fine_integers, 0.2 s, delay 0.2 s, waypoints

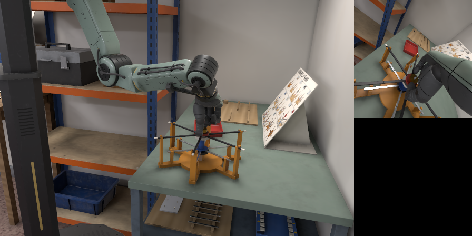R 393 -385 114, 3 3 -100, 74 68 4, 19, tips 22 29 129, 23 83 131, 8 53 89, -14 48 79. Base. Camera -128 -1138 470, 46 83 -32, 88 -48 3
39334,-38481,11448,12558,28577,586,1931,2246,2949,12889,2275,8308,13080,814,5271,8938,-1352,4842,7930,0,0,0

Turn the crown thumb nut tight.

39356,-38397,11434,12514,28591,528,1380,2245,3399,12889,2375,7758,13080,814,5273,8950,-1351,4841,7940,79,1,1
